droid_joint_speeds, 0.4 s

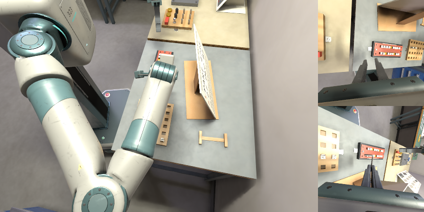R joints 74 65 -80 136 -89 52 -98, 447 -140 959, 9 64 -76, 21 73 65, 4. L joints 73 58 -74 137 90 -77 -102, 423 173 938, 0 -36 -93, 0 -93 36, 30. Torso joints 688. Base. Camera 416 -599 1540, -2 45 -89, 100 -5 -5

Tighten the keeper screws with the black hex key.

[-0.22, -0.51, -0.07, -0.16, -0.54, -0.23, 0.07, 1.00, -0.27, -0.23, 0.06, -0.05, -0.19, 0.56, 0.06, 0.77, 0.002, 0.000, 0.000, 0.000]
